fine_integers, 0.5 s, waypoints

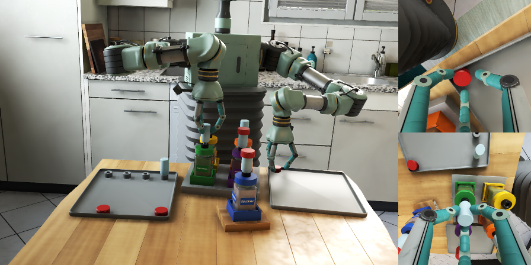R 454 -145 199, 0 0 -100, -70 71 0, 21, tips 0 -17 145, 17 10 145, -16 10 145. L 345 143 29, 0 0 -100, 26 97 0, 47, tips 0 31 146, 27 -16 147, -27 -16 147. Base. Camera 1587 -380 525, -94 18 -28, 18 98 4
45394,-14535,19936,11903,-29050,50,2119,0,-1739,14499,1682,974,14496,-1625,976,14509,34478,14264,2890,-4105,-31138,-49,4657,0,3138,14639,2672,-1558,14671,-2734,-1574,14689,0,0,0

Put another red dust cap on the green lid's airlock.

45273,-14575,16995,11902,-29064,46,592,0,875,12871,-1510,-908,12077,1613,-927,11992,36721,14741,2664,-4096,-31158,-53,4713,0,3164,14646,2691,-1579,14685,-2769,-1585,14698,13,0,1
